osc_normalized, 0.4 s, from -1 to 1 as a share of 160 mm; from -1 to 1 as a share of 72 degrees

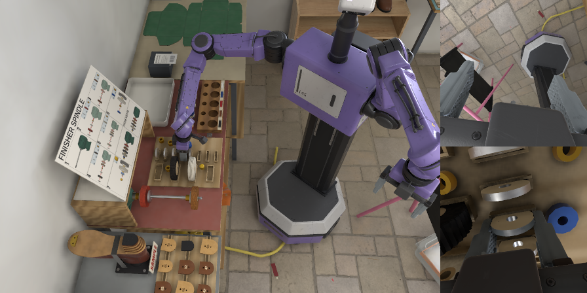R 511 -365 29, 6 -7 -100, -77 -64 0, 47. L 423 413 492, 0 0 -100, 0 -100 0, 94. Camera 1018 396 1347, -40 -42 -82, -69 73 -4

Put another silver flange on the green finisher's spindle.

[0.000, 0.001, 0.167, 0.000, 0.000, 0.000, 0.24, 0.000, 0.000, 0.000, 0.000, 0.000, 0.000, -1.00]
